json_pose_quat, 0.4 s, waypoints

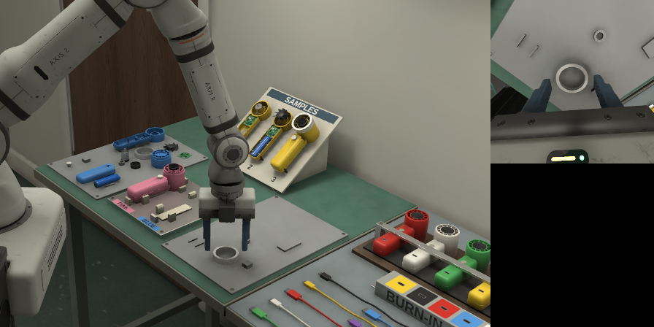R 190 -438 35, 0 0 -100, 3 -100 0, 65. Base. Camera -1230 -451 942, 89 -1 -45, 0 -100 2
{"arm": {"position": [0.190, -0.438, 0.035], "rotation": [0.001, -1.000, -0.013, -0.001], "gripper": 0.065}, "base": [0.000, 0.000, 0.000]}

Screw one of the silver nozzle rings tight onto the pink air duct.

{"arm": {"position": [0.191, -0.438, 0.018], "rotation": [0.000, -1.000, -0.011, 0.000]}}
